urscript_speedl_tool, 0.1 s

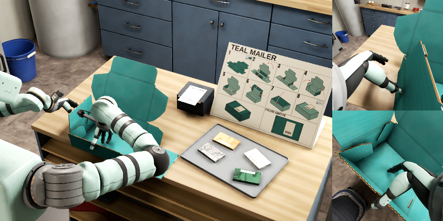R -272 1142 1252, -36 88 -31, 31 42 85, 81, tips 13 -16 100, 17 87 105, 2 95 100. L -360 1109 1397, 73 68 -9, 8 -21 -97, 79, tips 12 6 104, 18 -86 105, 3 -85 105. Base. Camera 1178, -1 62 79, 100 2 0

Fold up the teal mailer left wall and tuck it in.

speedl(in_tool([0.000, 0.000, 0.000, 0.00, 0.00, 0.00]), a=5) # right
rq_move(51) # right
set_thumb([0.000, 0.131, 0.011]) # right
set_index([0.000, -0.083, 0.011]) # right
set_middle([0.000, -0.040, 0.000]) # right
speedl(in_tool([-0.003, -0.046, 0.035, -0.85, 0.55, 0.44]), a=5) # left
rq_move(0) # left
set_thumb([0.000, 0.000, 0.000]) # left
set_index([0.000, 0.000, 0.000]) # left
set_middle([0.000, 0.000, 0.000]) # left
set_base([0.000, 0.000, 0.00])
